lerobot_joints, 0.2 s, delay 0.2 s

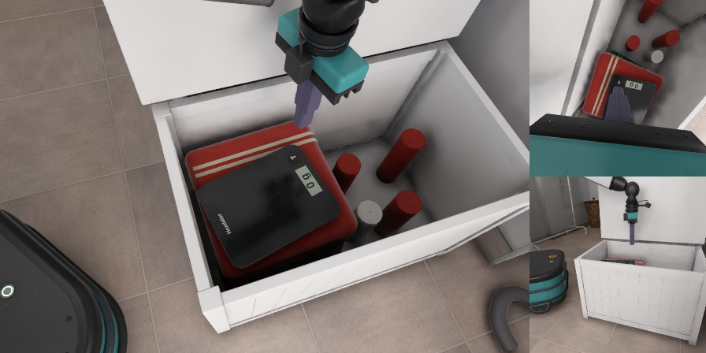R joints 23 66 235 0 -66 -4, 686 -274 409, 0 0 -100, -33 -95 0, 0. Torso joints 461. Camera 342 -410 897, 40 22 -89, 59 -81 6
{"j1.pos": 23.4, "j2.pos": 66.3, "j3.pos": 235.1, "j4.pos": 0.2, "j5.pos": -66.1, "j6.pos": -4.4, "grip.pos": 0, "t1.pos": 460.7}

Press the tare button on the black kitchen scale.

{"j1.pos": 23.4, "j2.pos": 66.5, "j3.pos": 233.5, "j4.pos": 0.2, "j5.pos": -66.4, "j6.pos": -4.4, "grip.pos": 0, "t1.pos": 414.0}
